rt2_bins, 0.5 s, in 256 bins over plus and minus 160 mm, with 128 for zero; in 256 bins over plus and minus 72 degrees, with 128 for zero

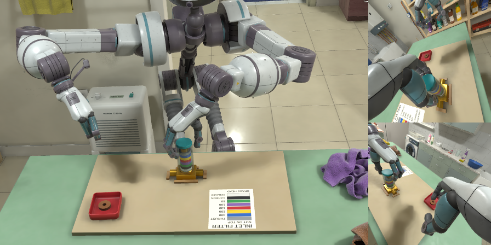R 734 -469 201, -3 23 -97, 98 18 1, 30, tips 24 24 133, 25 93 135, 8 54 93. L 809 -188 136, -1 1 -100, -27 96 2, 64, tips 22 -16 154, 34 -101 155, 9 -100 155. Camera 2145 -397 1103, -83 13 -54, 20 98 -8

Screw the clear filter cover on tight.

0 128 128 128 128 128 128 191 128 128 128 128 128 128 128 128 128 128 127 129 128 128 204 121 128 128 128 128 128 128 128 128 128
